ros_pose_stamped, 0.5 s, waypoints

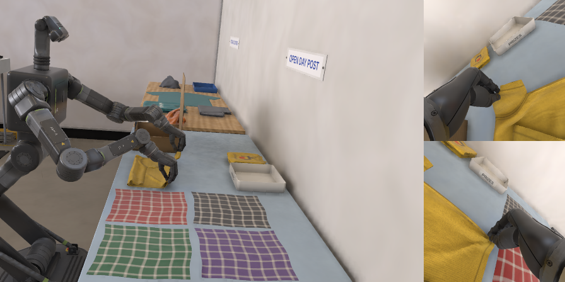R 580 -166 39, 16 1 -99, 99 1 16, 0, tips 13 40 124, 21 46 124, 3 50 126, -13 47 121, -27 49 109. L 619 105 79, 16 0 -99, -99 -1 -16, 0, tips 15 -40 125, 22 -52 126, 4 -48 126, -13 -47 121, -27 -49 109. Base. Camera 564 -1726 674, 11 95 -28, 99 -9 10
right_pose: {position: {x: 0.5802, y: -0.1658, z: 0.0387}, orientation: {x: 0.700, y: 0.709, z: 0.057, w: 0.054}}
right_gripper: {position: 0.0000}
right_thumb: {thumb_x: 0.0131, thumb_y: 0.0401, thumb_z: 0.1241}
right_index: {index_x: 0.0214, index_y: 0.0458, index_z: 0.1241}
right_middle: {middle_x: 0.0030, middle_y: 0.0499, middle_z: 0.1262}
right_ring: {ring_x: -0.0127, ring_y: 0.0474, ring_z: 0.1214}
right_little: {little_x: -0.0273, little_y: 0.0492, little_z: 0.1091}
left_pose: {position: {x: 0.6192, y: 0.1047, z: 0.0789}, orientation: {x: -0.709, y: 0.701, z: -0.057, w: 0.054}}
left_gripper: {position: 0.0000}
left_thumb: {thumb_x: 0.0149, thumb_y: -0.0395, thumb_z: 0.1250}
left_index: {index_x: 0.0219, index_y: -0.0519, index_z: 0.1262}
left_middle: {middle_x: 0.0044, middle_y: -0.0483, middle_z: 0.1257}
left_ring: {ring_x: -0.0126, ring_y: -0.0471, ring_z: 0.1214}
left_little: {little_x: -0.0271, little_y: -0.0491, little_z: 0.1095}
base: {forward: 0.0000, left: 0.0000, turn_left: 0.000}

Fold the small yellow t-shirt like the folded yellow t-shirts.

right_pose: {position: {x: 0.5622, y: -0.1661, z: 0.0489}, orientation: {x: 0.695, y: 0.705, z: 0.099, w: 0.097}}
right_thumb: {thumb_x: 0.0202, thumb_y: 0.0800, thumb_z: 0.1021}
right_index: {index_x: 0.0177, index_y: 0.0253, index_z: 0.1129}
right_middle: {middle_x: 0.0053, middle_y: 0.0365, middle_z: 0.1190}
right_ring: {ring_x: -0.0127, ring_y: 0.0479, ring_z: 0.1213}
right_little: {little_x: -0.0280, little_y: 0.0492, little_z: 0.1090}
left_pose: {position: {x: 0.5660, y: 0.1045, z: 0.1033}, orientation: {x: -0.705, y: 0.697, z: -0.093, w: 0.090}}
left_thumb: {thumb_x: 0.0210, thumb_y: -0.0813, thumb_z: 0.1007}
left_index: {index_x: 0.0181, index_y: -0.0261, index_z: 0.1128}
left_middle: {middle_x: 0.0050, middle_y: -0.0373, middle_z: 0.1191}
left_ring: {ring_x: -0.0125, ring_y: -0.0473, ring_z: 0.1211}
left_little: {little_x: -0.0270, little_y: -0.0491, little_z: 0.1095}
base: {forward: -0.0001, left: -0.0002, turn_left: 0.000}
